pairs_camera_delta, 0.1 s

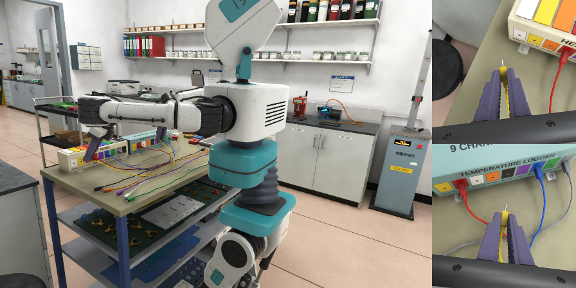R -304 -25 1426, -30 70 64, 84 -12 53, 12. L -534 58 1104, -53 80 28, 8 -28 96, 12. Base. Camera 471, 4 -96 -28

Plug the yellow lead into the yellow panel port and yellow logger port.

R: position x=-31 y=+3 z=-15 rotation rx=+0.4 ry=-6.6 rz=-1.5 grip=-12 | L: position x=-10 y=-5 z=+15 rotation rx=-0.4 ry=+8.4 rz=+2.4 grip=-12 | base forward=+0 left=+0 turn_left=+0.0
